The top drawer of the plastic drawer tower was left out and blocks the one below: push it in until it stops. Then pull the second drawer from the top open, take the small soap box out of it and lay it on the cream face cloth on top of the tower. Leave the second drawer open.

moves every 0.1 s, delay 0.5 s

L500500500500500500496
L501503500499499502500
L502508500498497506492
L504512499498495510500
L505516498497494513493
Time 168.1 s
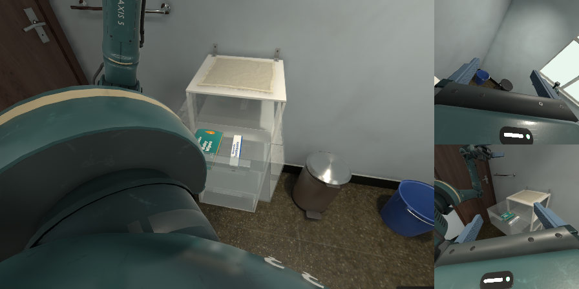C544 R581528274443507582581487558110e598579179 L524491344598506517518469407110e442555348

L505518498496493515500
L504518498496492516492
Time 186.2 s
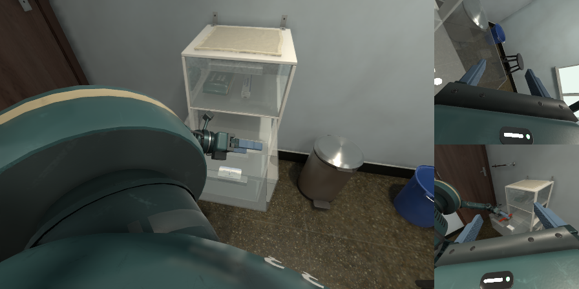C544 R581528274443507582581487558110e598579179 L523603355594533509531429437086e408573310

L491511519510512509500
L492514515510512509500
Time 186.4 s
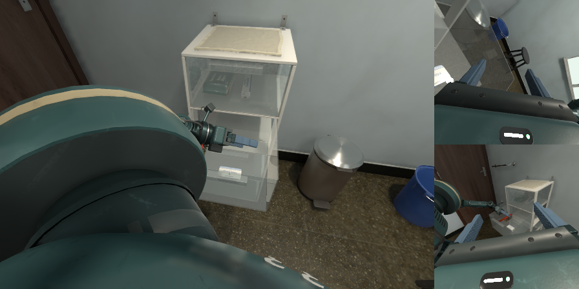C544 R581528274443507582581487558110e598579179 L521604360592539503529436429086e410572314

L492518511510512509500
L492522507511512509500
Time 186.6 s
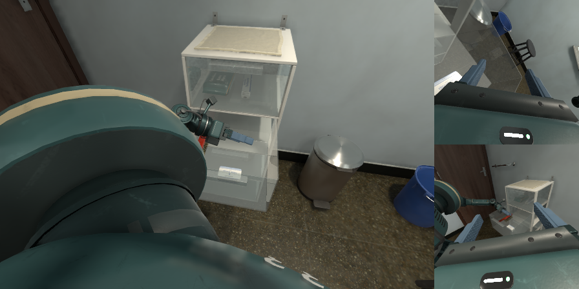C544 R581528274443507582581487558110e598579179 L519606366589545497525445421086e413571319

L493526502511512509500
L493528499510512509500
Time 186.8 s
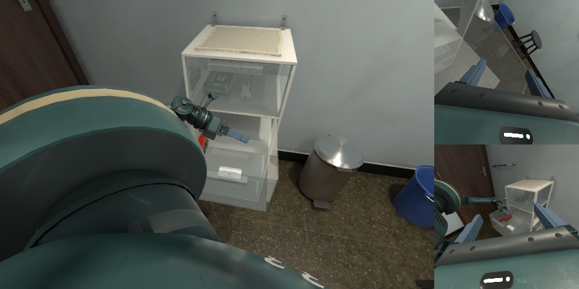C544 R581528274443507582581487558110e598579179 L517608370586551493521453415086e415569324

L493529499510512509500
L493529499510512509500
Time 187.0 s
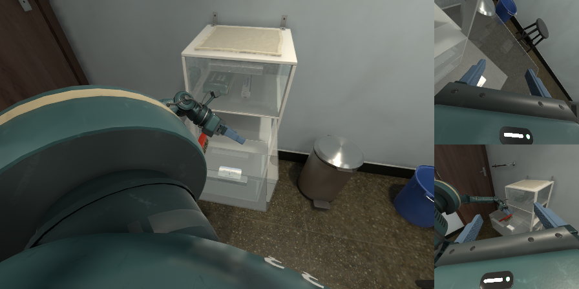C544 R581528274443507582581487558110e598579179 L515612373581558489516461409086e417567327

L493528499511512509500
L493528499511512509500
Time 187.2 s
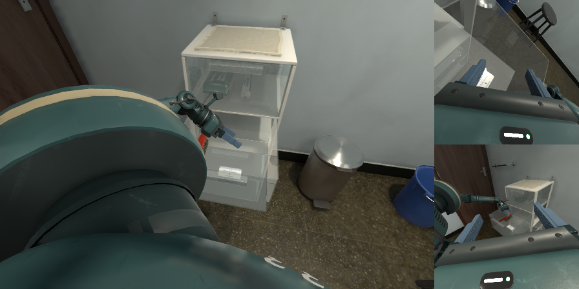C544 R581528274443507582581487558110e598579179 L513618373576564487509469405086e419566330

L493527499510512509500
L493526499509511508500
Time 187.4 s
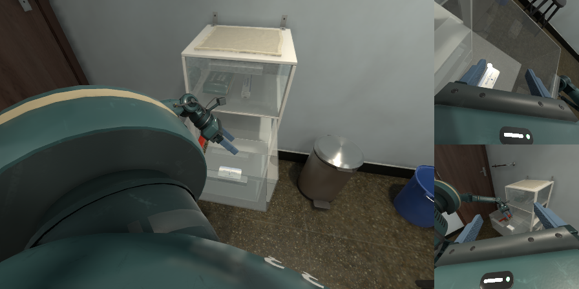C544 R581528274443507582581487558110e598579179 L512624373570570485502477403086e421565332

L494521499507509506500
L496514499505506504500
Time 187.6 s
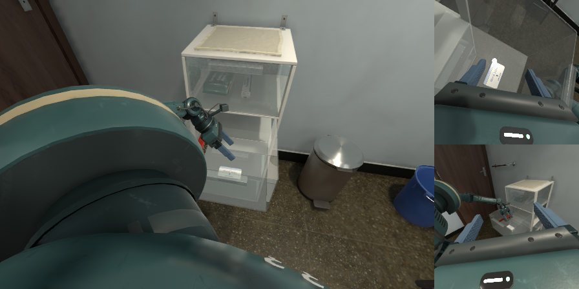C544 R581528274443507582581487558110e598579179 L510630373563576485494485401086e423565333

L498507500503503503500
hold
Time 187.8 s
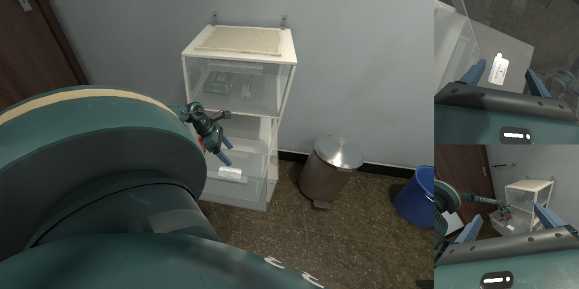C544 R581528274443507582581487558110e598579179 L509636373556581486486492401086e425565335

L500500500
hold
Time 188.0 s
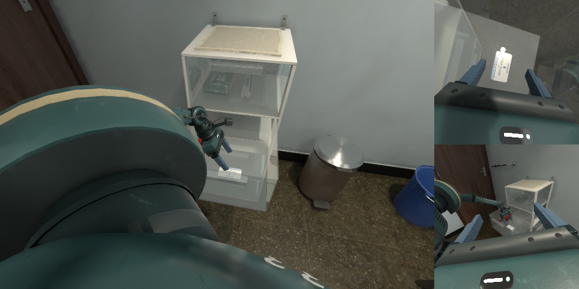C544 R581528274443507582581487558110e598579179 L508642373551585486479497402086e426567335

L501501500
L503510501
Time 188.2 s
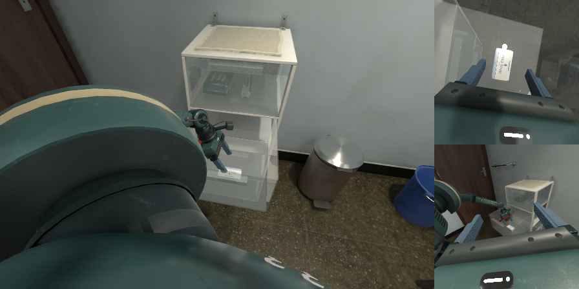C544 R581528274443507582581487558110e598579179 L507643372549586487476499403086e427567335

L505521502500498500500
L506527502
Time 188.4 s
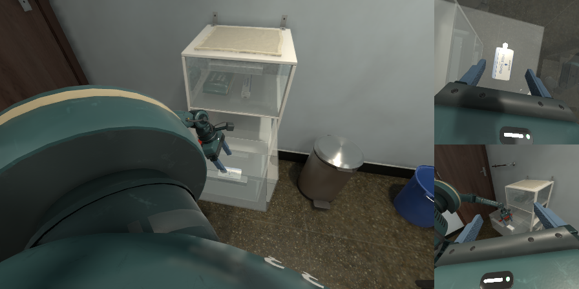C544 R581528274443507582581487558110e598579179 L507643373549586487476499403086e427567335

L506528501501498500500
L504527500
L503523500500500500481
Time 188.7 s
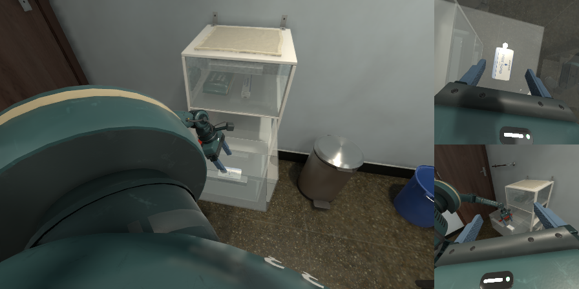C544 R581528274443507582581487558110e598579179 L507644373549586487476499403086e428569335

L502520500
L501517500
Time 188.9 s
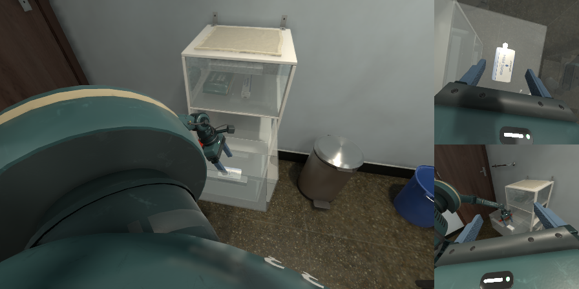C544 R581528274443507582581487558110e598579179 L509650373549586488478499403086e430574334

L501511500
hold
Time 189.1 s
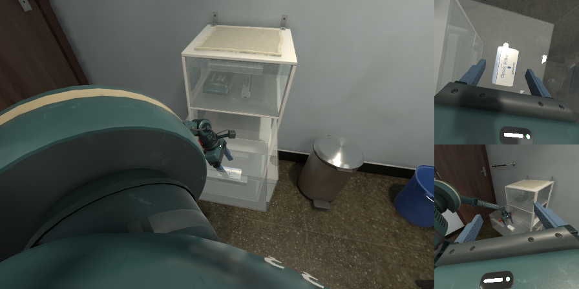C544 R581528274443507582581487558110e598579179 L510656373549586489479500402086e433578333

hold
hold
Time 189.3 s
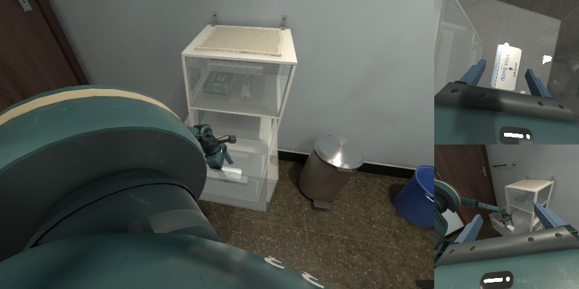C544 R581528274443507582581487558110e598579179 L510661373549586489479499402081e436581332

hold
L500500500500500500497
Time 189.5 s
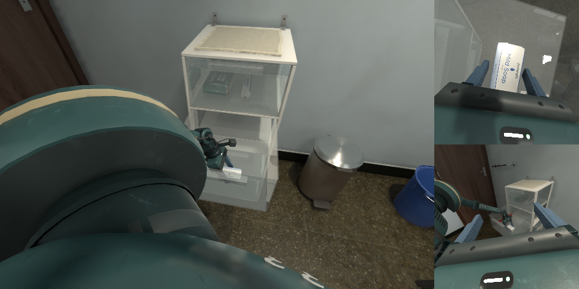C544 R581528274443507582581487558110e598579179 L510664373549586489479499402067e437583331

hold
L500500500500500500497
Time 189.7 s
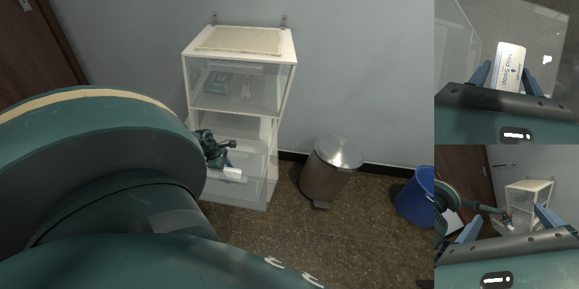C544 R581528274443507582581487558110e598579179 L511665373549586489479499402067e437583331

hold
L500500500500500500497
hold
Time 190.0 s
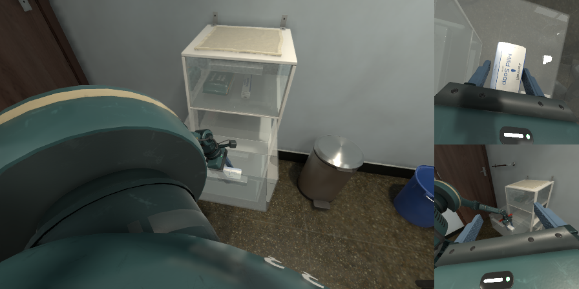C544 R581528274443507582581487558110e598579179 L511665373549586489479499402065e437583331

L500500500500500500497
hold
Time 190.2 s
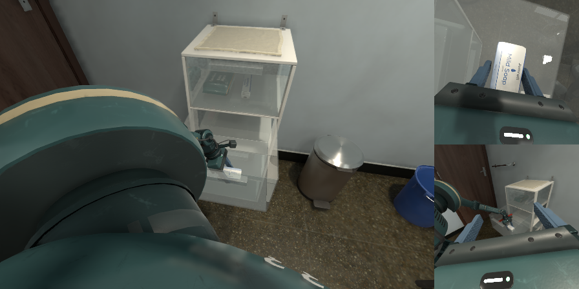C544 R581528274443507582581487558110e598579179 L511665373549586489479499402061e437583331

hold
hold
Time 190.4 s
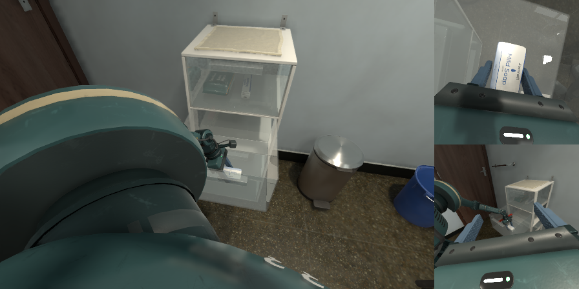C544 R581528274443507582581487558110e598579179 L511665373549586489479499402058e437583331

L499496500
L498486500
L499473501501498500500
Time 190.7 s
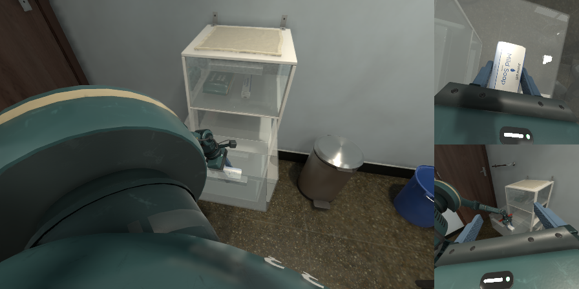C544 R581528274443507582581487558110e598579179 L511665373549586489479499402056e437583331

L501461502501494500500
L502454502500492500500
L502449502500491500500
L503449502499490500500e485458510
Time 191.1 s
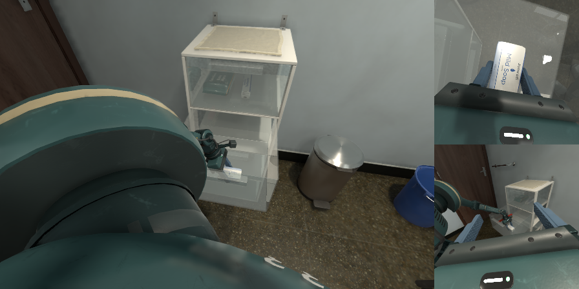C544 R581528274443507582581487558110e598579179 L510663373549587489479499402056e435581332

L503451503499489500500e489457509
L504453503500489499500e491464505
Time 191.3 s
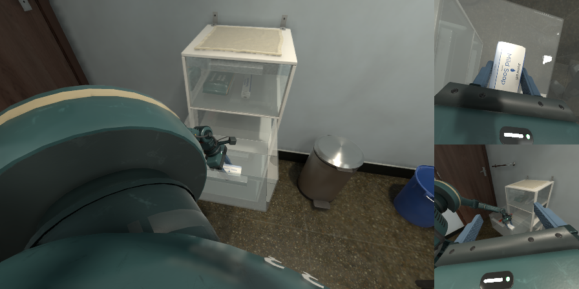C544 R581528274443507582581487558110e598579179 L510656373549587491481500402056e431575334

L506451504500489499500e489489495
L505449506500487500500e490504491
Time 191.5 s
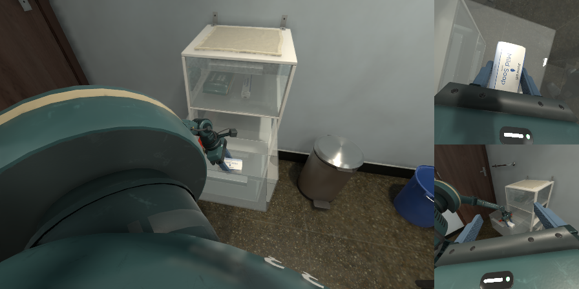C544 R581528274442507582581487558110e598579179 L511645374550587494488500401056e427565336

L505449509500486500500e495503495
L506448510500485500500
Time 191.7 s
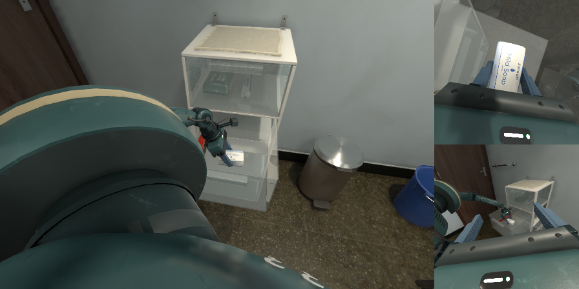C544 R581528274442507582581487558110e598579179 L511634374550587498496500400056e424556339

L506449511500484500500
L506449512500484500500
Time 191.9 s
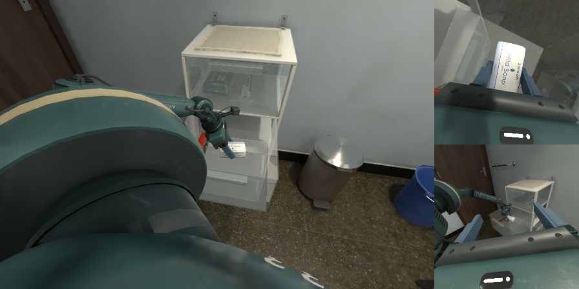C544 R581528274442507582581487558110e598579179 L512623375550586502504500400056e422552338

L506449512500485500500
L506450511500485500500
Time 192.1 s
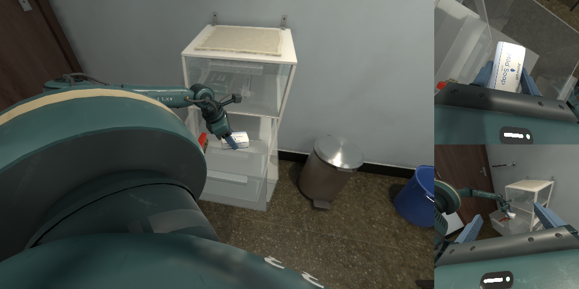C544 R581528274442507582581487558110e598579179 L513612376550586507515500401056e421553336

L506450510500484500500
L506449511500484500500
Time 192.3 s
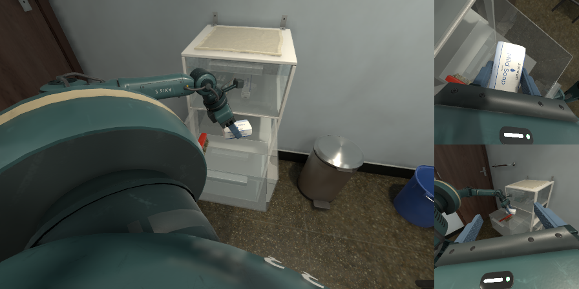C544 R581528274442507582581487558110e598579179 L515601378549586513526500403056e421552337

L506450513501484500500
L505451516501483500500
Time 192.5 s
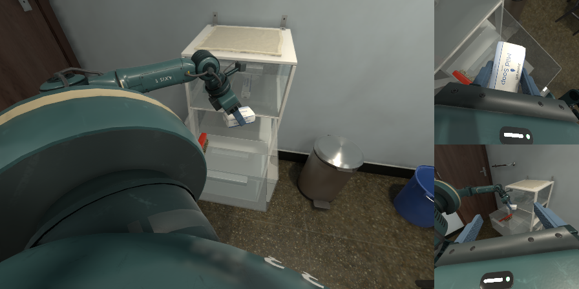C544 R581528274442507582581487558110e598579179 L516589381547586519538500407056e423549339

L503456522500483500500
L502462530500483500500
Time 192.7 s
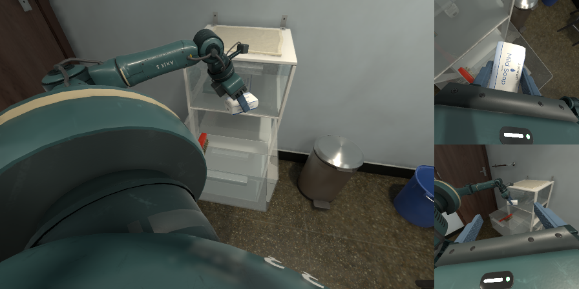C544 R581528274443507582581487558110e598579179 L517578383544586524548500412056e426544342

L500472539500483500500e522469505
L498482546501483500500
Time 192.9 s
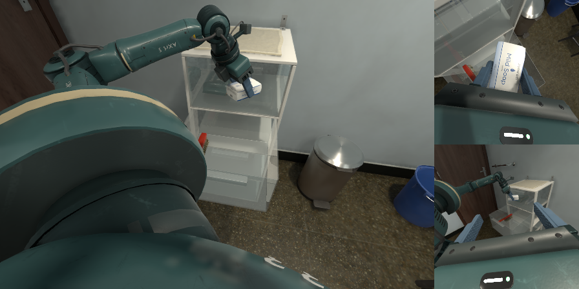C544 R581528274443507582581487558110e598579179 L518567386541586530559500419056e429537344

L496493550501484500500
L494499552501486500500
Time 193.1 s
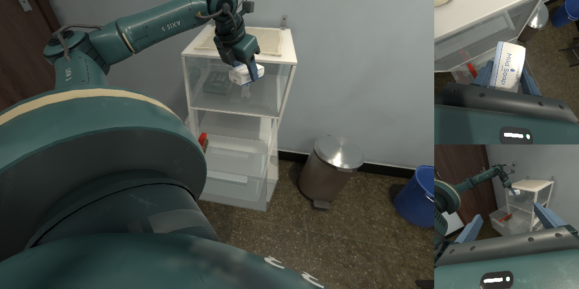C544 R581528274443507582581487558110e598579179 L519556390537586535569500427056e433528346

L494504554501487500500
L494506553501487500500
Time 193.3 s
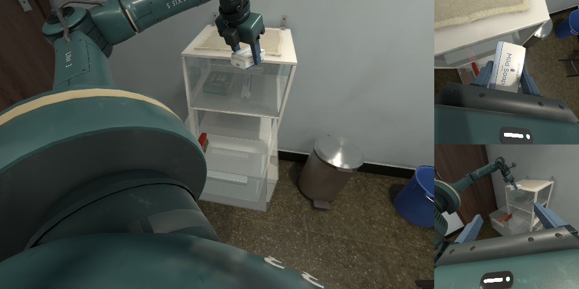C544 R581528274443507582581487558110e598579179 L520548397532586539578500437056e438521347

L494506548501488501500
L494505544501490501500
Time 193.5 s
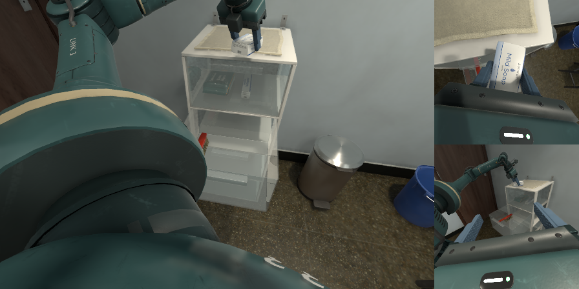C544 R581528274443507582581487558110e598579179 L519545408526586543585500448056e443515348

L495503535501492500500
L496503525501494500500
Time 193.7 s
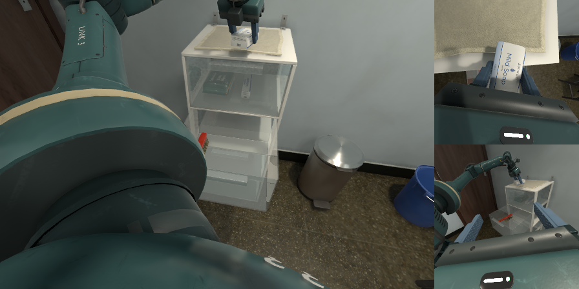C544 R581528274443507582581487558110e598579179 L518545419522586545590500457056e450511349

L497502513
L499501505
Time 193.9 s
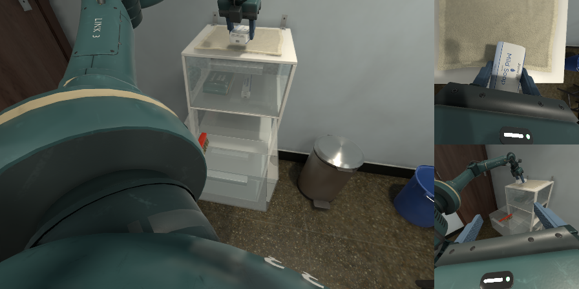C544 R581528274443507582581487558110e598579179 L517546431517586547594500466056e460510350

hold
hold
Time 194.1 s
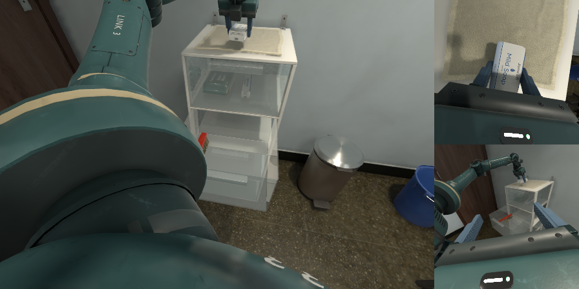C544 R581528274443507582581487558110e598579179 L516547439513586548596500473056e469511351

L499505500
L499510500500499500500
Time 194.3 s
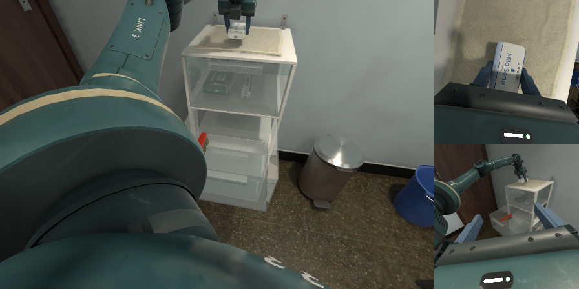C544 R581528274443507582581487558110e598579179 L515548444511586549597500477056e474512351

L499513500
L499513500
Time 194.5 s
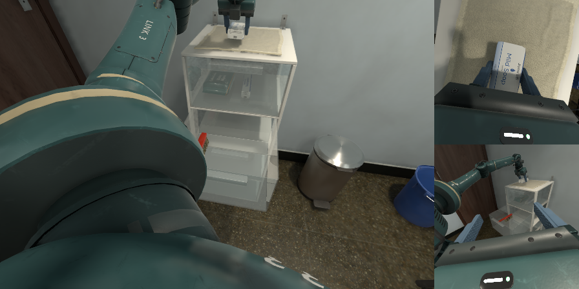C544 R581528274443507582581487558110e598579179 L515548444511586549597500477056e475512351

L498511500
L499508500
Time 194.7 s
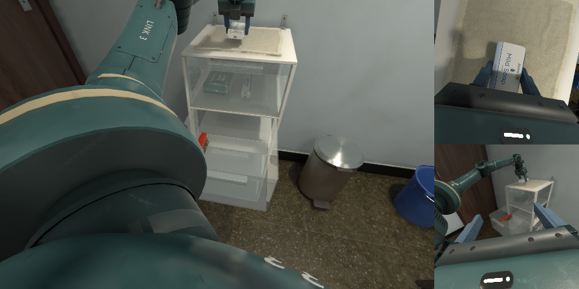C544 R581528274443507582581487558110e598579179 L515548444511586550597500477056e474513351

L500504500501500499500
hold
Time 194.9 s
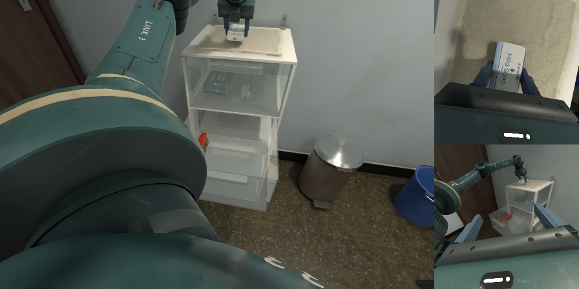C544 R581528274443507582581487558110e598579179 L515551444511586549597500478056e473513352

hold
hold
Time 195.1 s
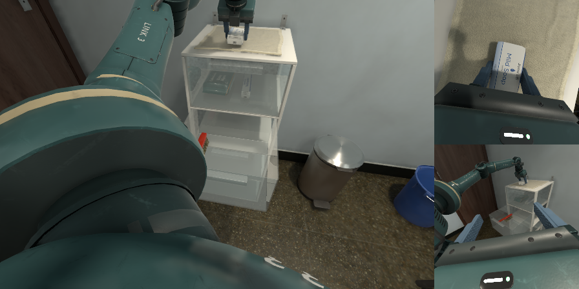C544 R581528274443507582581487558110e598579179 L515554444511586550598500478056e472514352

L500501500499500500526
hold
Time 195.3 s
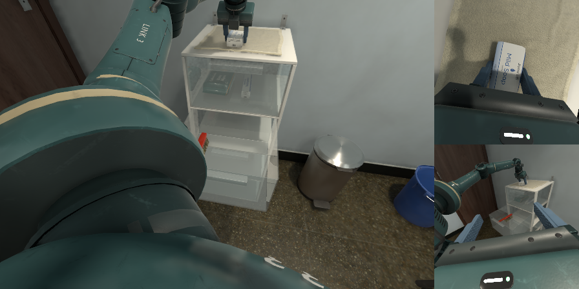C544 R581528274443507582581487558110e598579179 L515555444511586550597500478056e471514352

hold
hold
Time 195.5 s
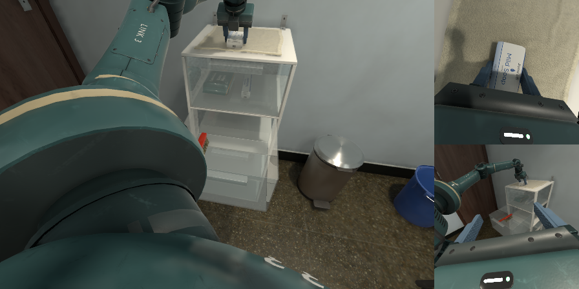C544 R581528274443507582581487558110e598579179 L515555444512586550598500478056e471514352

hold
hold
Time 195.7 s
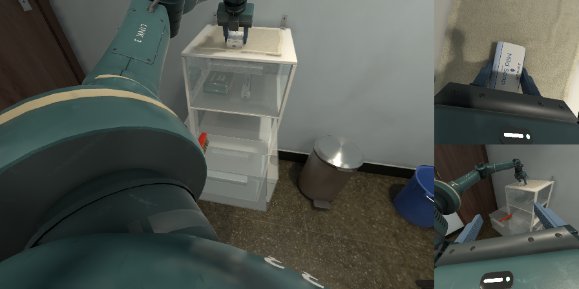C544 R581528274443507582581487558110e598579179 L515555444512586550598500478057e471514352

L499495498
L499486495e493496499
